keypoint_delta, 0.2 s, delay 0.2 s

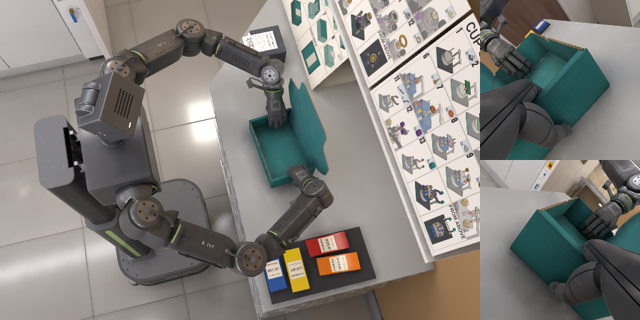R 163 1516 492, -4 100 9, -40 -10 91, 5, tips 13 35 103, 18 53 107, 3 52 106, -14 49 102, -25 48 92. L 95 1518 711, 0 100 0, -15 0 99, 3, tips 13 -31 104, 18 -48 105, 4 -47 105, -10 -44 102, -23 -44 91. Base. Camera 1534, -1 94 35, 100 1 0

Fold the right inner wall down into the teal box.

R500500501498499507503499499t504529481i500494499m500494500r504488494l502494498 L500500498499500504500499495t500503500i500497500m500498500r500497500l500497500 B500500500
